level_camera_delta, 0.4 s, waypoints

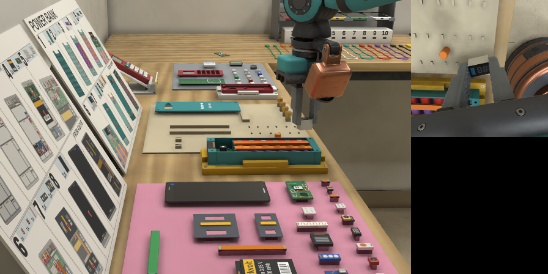R 195 329 1126, 0 100 0, 95 0 31, 25. Camera 1208, 0 31 95, 100 -1 0

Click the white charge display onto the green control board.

R460450470500554500476
